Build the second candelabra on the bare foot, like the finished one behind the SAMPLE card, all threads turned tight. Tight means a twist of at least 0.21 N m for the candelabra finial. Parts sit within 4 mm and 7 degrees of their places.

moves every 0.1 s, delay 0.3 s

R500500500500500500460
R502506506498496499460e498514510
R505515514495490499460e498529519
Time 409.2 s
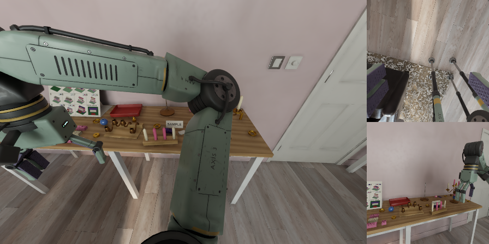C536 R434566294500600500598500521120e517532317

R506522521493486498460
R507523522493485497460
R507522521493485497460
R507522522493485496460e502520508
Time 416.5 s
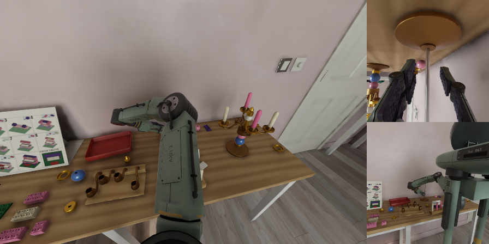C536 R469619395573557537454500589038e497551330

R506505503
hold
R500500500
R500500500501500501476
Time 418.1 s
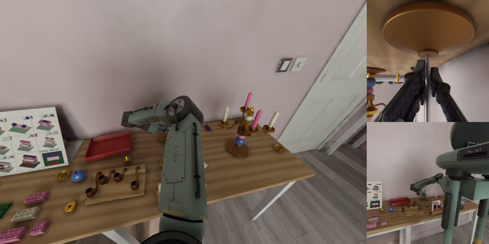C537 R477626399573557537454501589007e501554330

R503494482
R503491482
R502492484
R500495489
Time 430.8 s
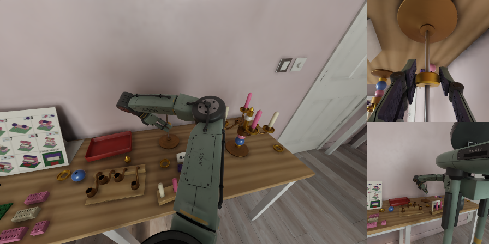C536 R476610387559575530454500589036e520554327

R500526500
R500514500
R500505501
hold
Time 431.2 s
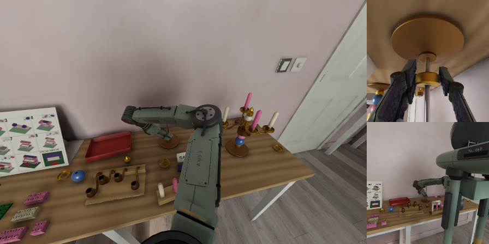C536 R476627387558575530454500589036e520562330

hold
R500502501
R500500501500499501510
hold
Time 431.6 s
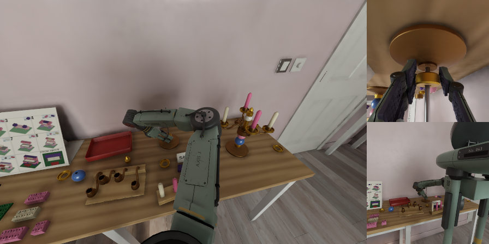C536 R476630387559575530454500589036e519564331

R500500500501500500516
R500499500
hold
R501499500
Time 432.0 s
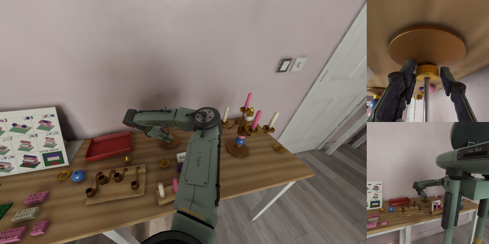C536 R476630387558576530454500589044e520564330

R501499500
hold
hold
hold
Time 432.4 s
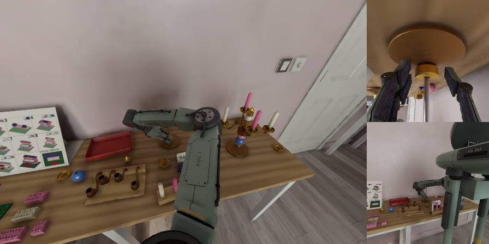C536 R476630387558575531454500589054e520564330

R487489493e486482499
R473479486e478475499
R464477480499502501500e474483501
R464484479498506503524e475495503
R464490478497511505500e472494502
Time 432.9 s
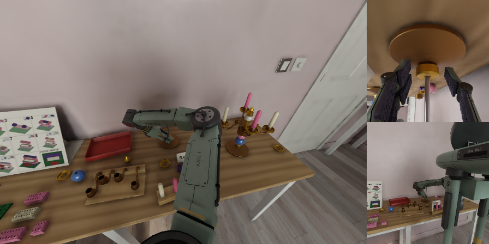C537 R474628386558575530454500589054e518561330

R463492476497515507500e470492501
R461492475497516509500e472495501
R463493477497516509500
R462494477498517509500e479503501
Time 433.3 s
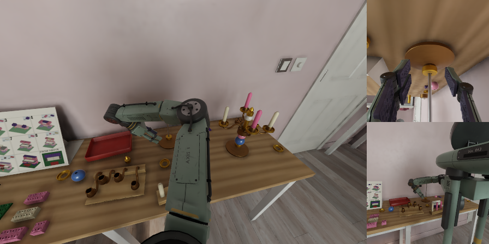C537 R459620378557578524461500592058e507556330

R463494477499516509500e477494498
R462493477499516509500e479491496
R462492476499517509500e481497498
R462493476500517509500e484501499
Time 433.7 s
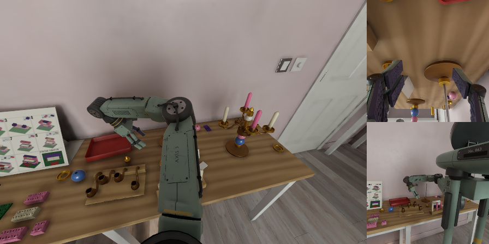C536 R441617366549587506488500599078e494554331

R462494477501516509500e486501499
R461494477501516509500e486500498
R462495477502516509500e487499498
R462497477502516509500e488501498
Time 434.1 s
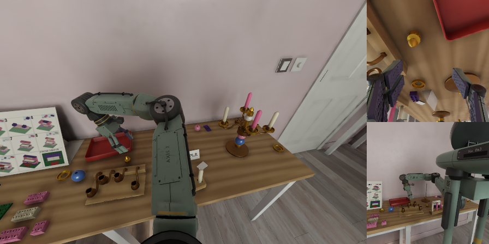C536 R426614357540592496510500600078e488553330

R461499476503516509500
R462503477503516509500
R461506477504517509500
R463509479504516508500
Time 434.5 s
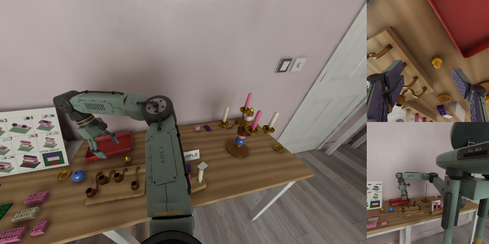C536 R410612348526596491533500594078e481553329

R463511478505516508500
R465514479505516507500
R467514480505515507500e485501496
R474513485505512506500
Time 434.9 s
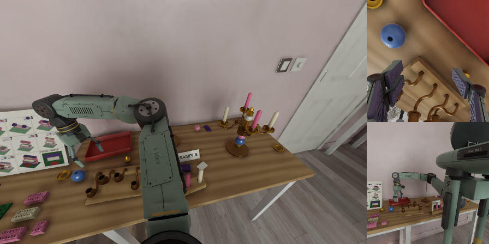C536 R391615337511599493557500582078e474556328

R483508490504508504500
R491505495
R497502499500501501500
hold
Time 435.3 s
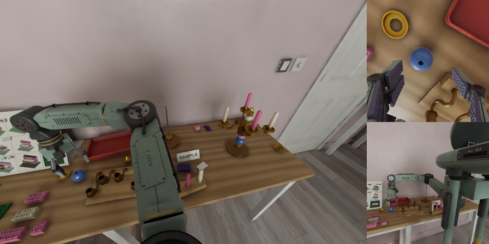C536 R380620330502600499571500570078e469556327

hold
hold
hold
R501511500500500500485
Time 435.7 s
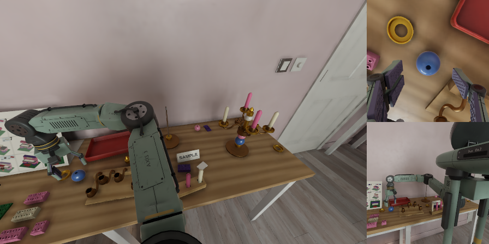C536 R377621329500600500574500567078e468557327

R501523500
R501529500e500511503
R501527500
R501520500
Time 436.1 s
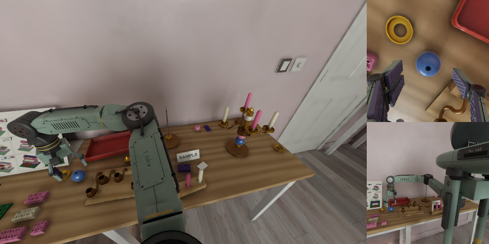C536 R377624329500600500574500567078e468558327

R501513500
R500507500
hold
hold
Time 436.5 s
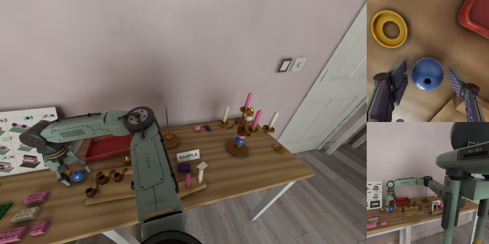C536 R378635329500600500574500567064e468563329

R500499500500500500478
hold
hold
hold
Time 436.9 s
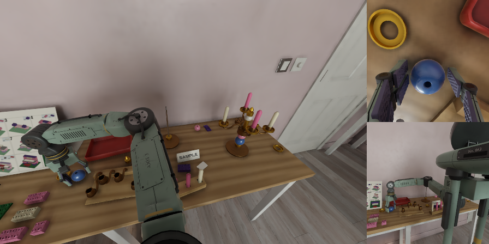C536 R378635329500600500574500567062e467563329

hold
hold
hold
hold
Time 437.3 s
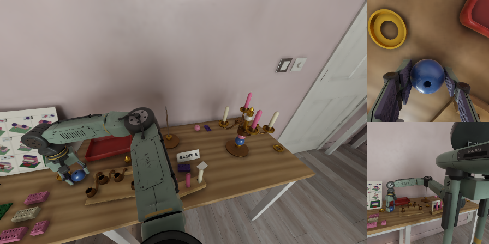C536 R378635329500600500574500567050e467563329

R503488502
R508476505500501500500
R518466510500507500500e518479500
R526464515500513500500e526476500
R530463518500517500500e530485503
R532463519499518500500e530492504
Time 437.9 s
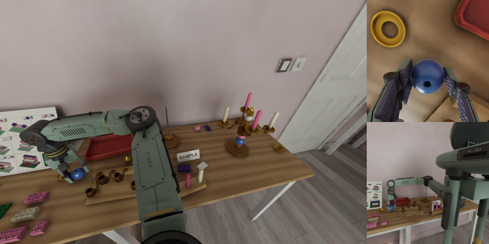C536 R379630330500600500574500567050e469561329

R532464520500519499500
R533464519500519499500e528491500
R533464519500518499500e527496501
R534465521500518500500e527492499
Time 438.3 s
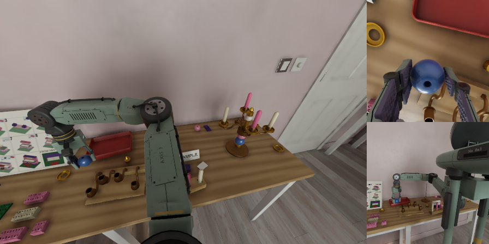C536 R392615337499600500587501548050e482554330

R534467521500519500500e526485495
R535467521500519499500e526483492
R536468521500518499500e524484491
R537468522500519500500e524484491
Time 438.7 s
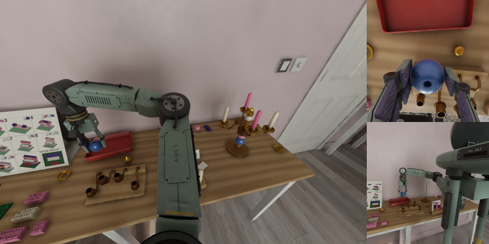C537 R406600345500600500597500523050e494550329

R537468522500519500500e522485490
R537469522500519500500e519485490
R537470522500518499500e517486489
R537469522500519499500e514488491
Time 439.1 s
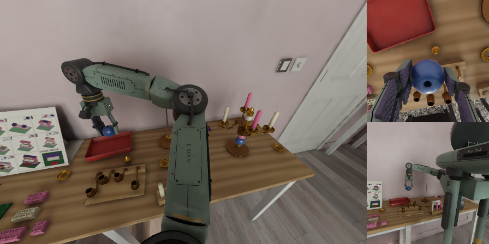C536 R421586354500600500600500495050e505543326

R537469522500519500500e511497496
R537471522500518500500
R540474524500518499500
R541478524500519499500
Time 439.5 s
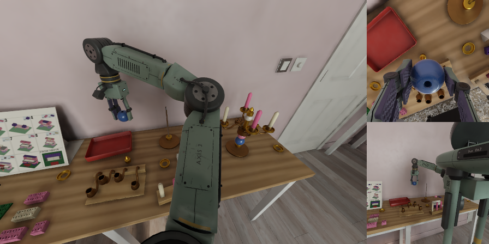C536 R437573363500600500595500468050e513538322

R543486525500519500500
R543494526500518500500e512497495
R544502527500518499500e512500496
R543508526501518499500e513504498
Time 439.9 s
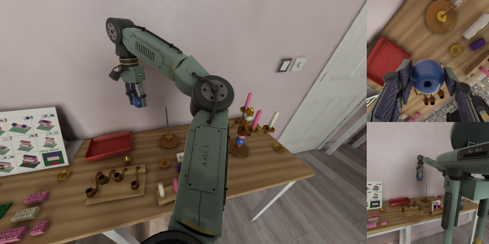C536 R456561374500600500580500440050e518536319

R542515525501518500500e515508499
R538518523500517500500e513509500
R530515518500513500500e510507500
R521511512501510499500
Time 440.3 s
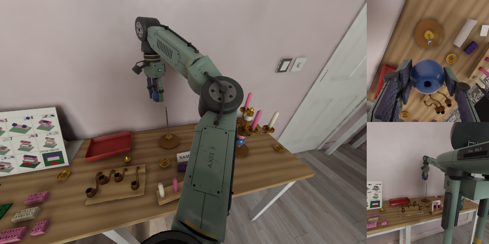C536 R473562384500600500564500423050e522537318

R511505506
hold
R500500500500500500500
hold
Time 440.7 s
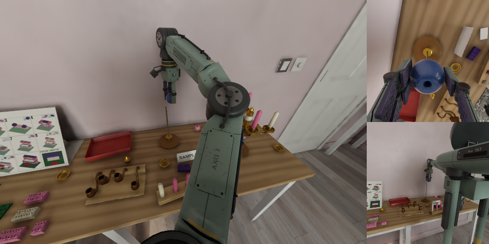C536 R486568392500600500547500412050e527540318

R498500499
R489501494
R480503490
R479504489499500500500
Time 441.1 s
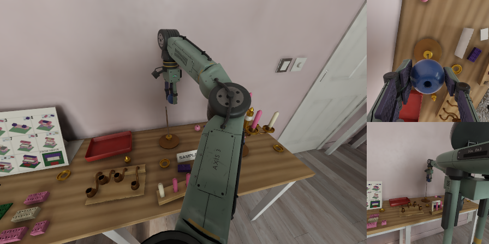C536 R487569392500600500546500411050e527540318

R484504492499500501500
R492504496
R497505498
R500508500
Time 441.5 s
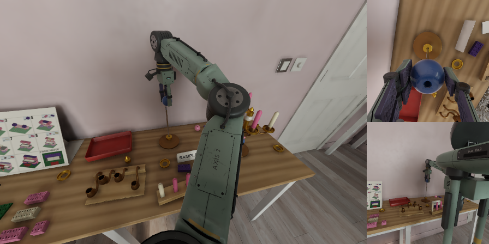C536 R479570388500600500546500411050e527540319

R500512500
R501517500e507505499
R501520500499500501507e508507500
R500520500496500507500e511514502
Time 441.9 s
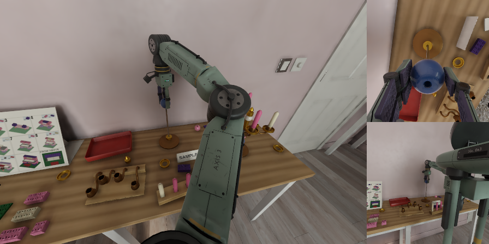C536 R478573388499600499546500411050e528542319

R500518500493500514500e514521504
R501517501491500517500
R501517501491500518500
R501517500491500518500
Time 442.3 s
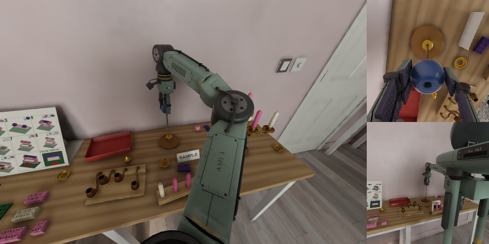C536 R478582388493600496546499411050e531545319

R501517500491500517500
R501517500491500516500
R500517501491500517500
R500517500491500517500e506527502
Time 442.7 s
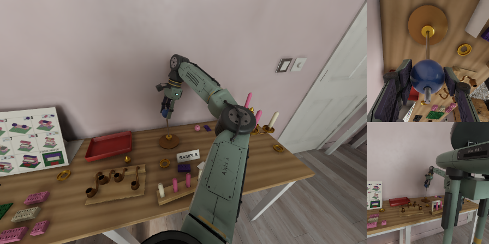C536 R479590388464592482546500411050e538560322

R501519500492500515500
R501527500495500509500
R500535500
R500539500
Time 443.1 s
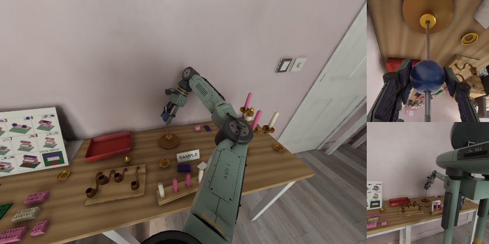C536 R479596388446579472546500411050e540569323

R500539500e506519496
R500537500e505516496
R500535500
R500525500
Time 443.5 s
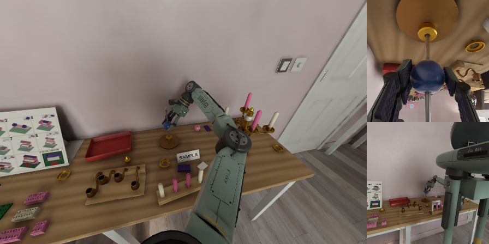C536 R479611388442575469546500411050e542580322

R500514500
R501505500
hold
hold
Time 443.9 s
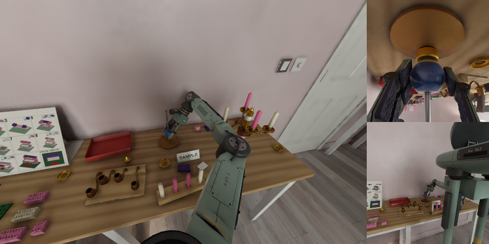C537 R479624388442575469546500411050e543587322

R500500500500500500520
hold
hold
hold
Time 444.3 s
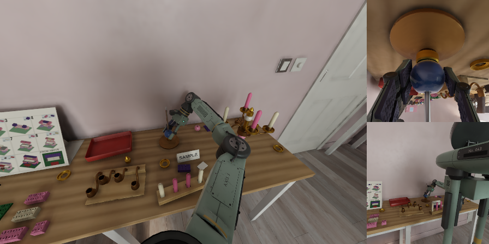C536 R479625388442576470546500411050e544588322

hold
hold
hold
hold
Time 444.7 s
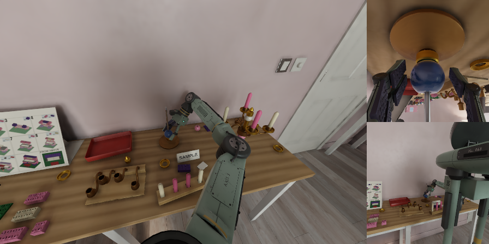C536 R479625388442576470546500411070e544588322

R513490507
R526480514
R531479517501500498500
R530486517502499496497
R526495516505497491500
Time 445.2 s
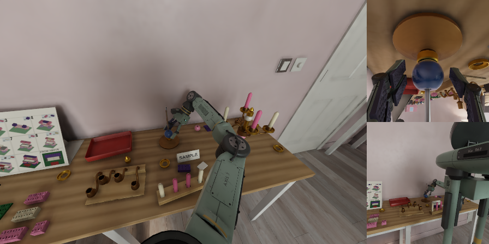C536 R483622390442576470546500411070e543587322

R523501514508496486500e491479505
R520504512509495484500
R520504512509495484500
R520504513510496484500
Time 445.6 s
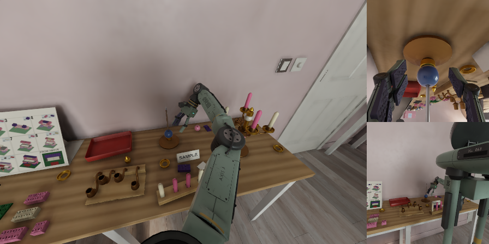C536 R494617397450582472548500412067e538580325

R520503513511496484500
R521504513510495485500
R521504513510495485500
R520504513511495485500
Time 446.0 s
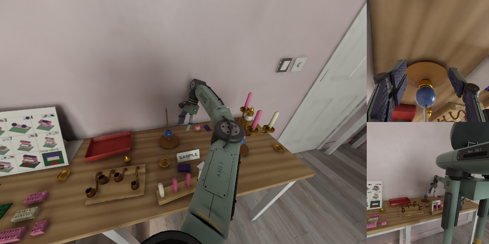C536 R504619403475595484555500416067e537572325

R520503513512495485500e509489494
R520503513511496486500e508488493
R521504513512496486500
R520503513512496486500
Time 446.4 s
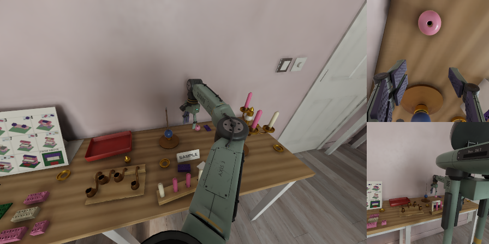C536 R512620407494600495560500420067e538569324

R519503512511496487500
R514502510509496490500
R510501507506497493500
R505501504
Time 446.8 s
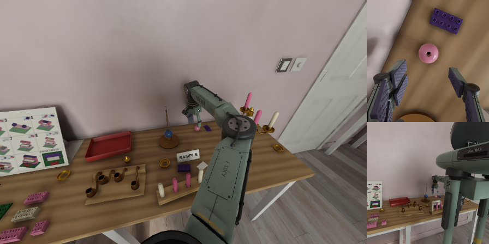C536 R521622413515598512565500424067e542565321

R502501501501500499500
R500500500501500500500
hold
hold
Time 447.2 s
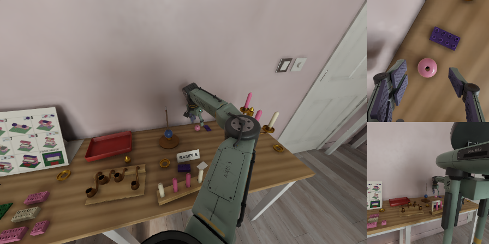C536 R524622415523595520567499426067e544564319

R501512501500500500487
R501523501e501509502
R501527501e501511502
R501524501e500510503
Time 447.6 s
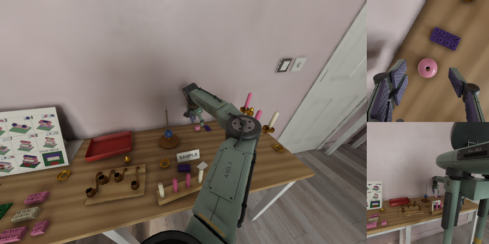C536 R524622416523595521567500426067e544564319

R501519501
R501511501
R500506500
R500502499
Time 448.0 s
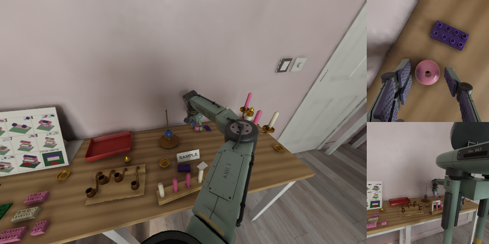C536 R525633416523595520567500426054e545569320

hold
R500499500500500500477
R500500500
hold
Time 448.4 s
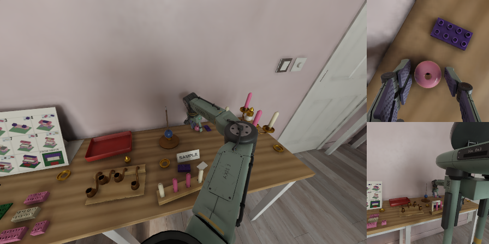C536 R525636416523595521567500426054e545570320

hold
hold
hold
hold
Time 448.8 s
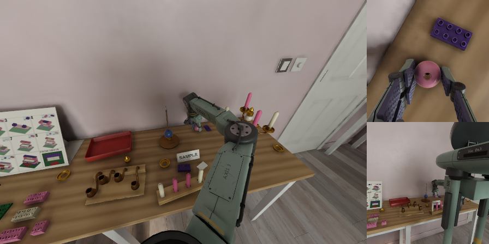C536 R525636416523595521567500426040e545570320

hold
R499486500
R498472499500499500500
R494457497500493500500e500478496
R490449496500487500500e502474492
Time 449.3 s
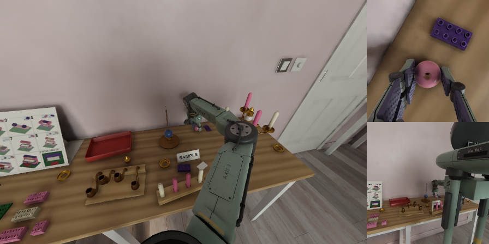C537 R525634416523595521567500426039e545570319

R488445495500483500500e502475492
R488444495500481500500e501476492
R488444495499480500500e498476492
R487445495499481500500e495477494
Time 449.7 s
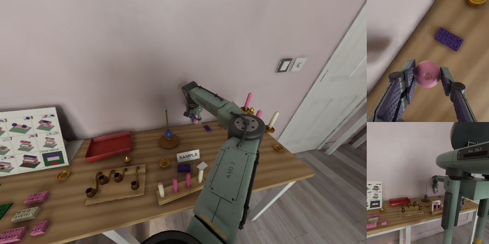C536 R522616415520595524576500436039e545562318

R482446493500481500500
R477450491500481500500e495490498
R470455487500480500500
R463463484500481500500
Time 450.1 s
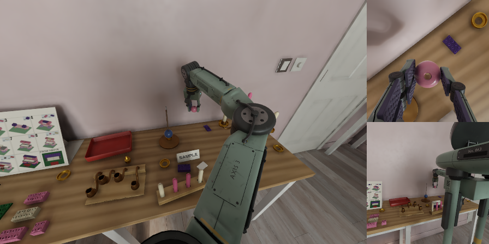C536 R516593412512595528592500460039e545552314

R456472481500481500500
R451480479500481500500e492491501
R450487478500481500500e492493502
R453492478499482500500e492496503
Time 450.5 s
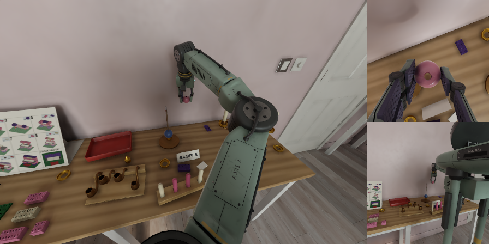C536 R503575407504595531599500487039e543547314

R461495482499485501500e492498504
R473496488499490501500
R486498494500495501500
hold
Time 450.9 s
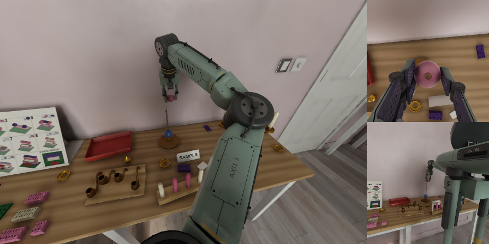C536 R482570397496595530599499515039e539545314

R500500500500500500500
hold
R500500498
R503502489
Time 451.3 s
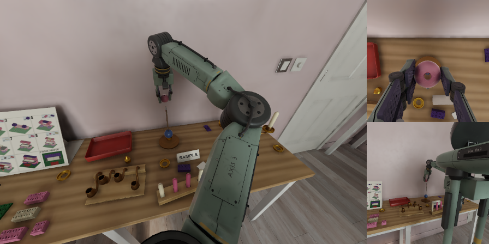C536 R477569395493595530598500521039e538544315

R505503480
R505504481499500500500
R503505486
R502506493
